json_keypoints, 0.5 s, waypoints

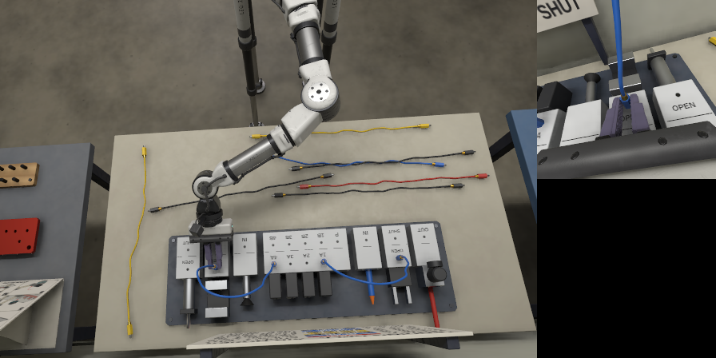R 959 -251 74, 83 0 -56, -1 -100 -1, 14. Base. Camera 1089 -66 1110, -33 -3 -94, 5 100 -4
{"arm": {"points": [859.9, -250.9, 141.4, 959.6, -234.2, 74.5, 959.4, -267.8, 74.3]}, "base": [0.0, 0.0, 0.000]}

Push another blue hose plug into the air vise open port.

{"arm": {"points": [861.5, -250.8, 135.6, 959.7, -226.9, 66.8, 959.5, -274.5, 66.4]}, "base": [-0.4, -0.2, 0.000]}
